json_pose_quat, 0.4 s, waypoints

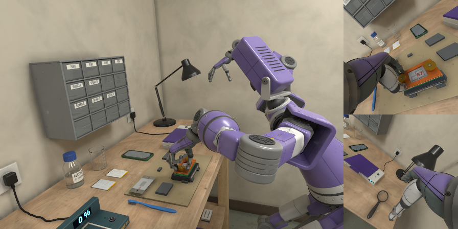R 377 -423 313, 0 0 -100, 100 0 0, 96, tips 15 -12 123, 21 106 124, 4 106 125, -13 107 122. L 472 218 65, 0 0 -100, -100 -3 0, 30, tips 15 -24 124, 24 -70 126, 7 -70 126, -10 -40 66. Base. Camera 248 986 497, 30 -92 -26, -96 -29 -8
{"right": {"position": [0.377, -0.423, 0.313], "rotation": [0.000, 0.707, 0.707, 0.000], "gripper": 0.096, "thumb": [0.015, -0.012, 0.123], "index": [0.021, 0.106, 0.124], "middle": [0.004, 0.106, 0.125], "ring": [-0.013, 0.107, 0.122]}, "left": {"position": [0.472, 0.218, 0.065], "rotation": [0.002, 0.717, -0.697, -0.002], "gripper": 0.030, "thumb": [0.015, -0.024, 0.124], "index": [0.024, -0.070, 0.126], "middle": [0.007, -0.070, 0.126], "ring": [-0.010, -0.040, 0.066]}, "base": [0.000, 0.000, 0.000]}

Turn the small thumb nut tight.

{"left": {"position": [0.473, 0.218, 0.065], "rotation": [0.002, 0.950, -0.312, 0.000], "gripper": 0.031, "middle": [0.007, -0.069, 0.126], "ring": [-0.010, -0.041, 0.066]}}
